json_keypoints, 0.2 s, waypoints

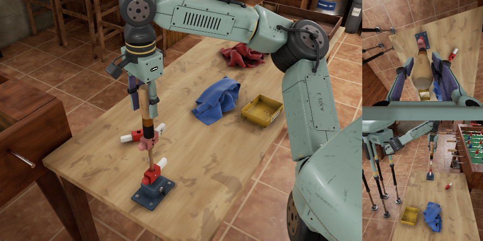R 654 117 328, 0 0 -100, 100 9 0, 43. Base. Camera 96 417 806, 62 -45 -64, -58 -81 0
{"arm": {"points": [653.8, 117.8, 448.1, 622.3, 114.5, 328.2, 684.7, 120.3, 328.0]}, "base": [0.0, 0.0, 0.000]}

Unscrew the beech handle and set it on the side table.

{"arm": {"points": [653.7, 118.1, 448.2, 642.1, 116.6, 328.3, 664.8, 118.8, 328.2]}, "base": [0.1, 0.0, 0.000]}
